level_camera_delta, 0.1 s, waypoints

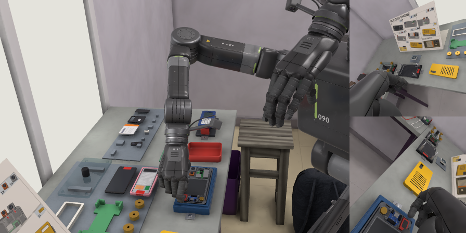R -22 627 786, 2 100 -1, -18 0 -98, 10, tips 18 29 106, 18 65 108, 7 43 71, -10 40 63, -22 39 56. L 199 318 644, 0 100 0, 84 0 55, 96, tips 15 12 123, 21 -106 124, 4 -106 125, -13 -107 122, -28 -104 102. Base. Camera 660, -3 45 89, 100 7 0

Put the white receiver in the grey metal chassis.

R500482500500500500501t500499500i500499500m500501503r500500502l501500502 L500500499500500500500 B500500500
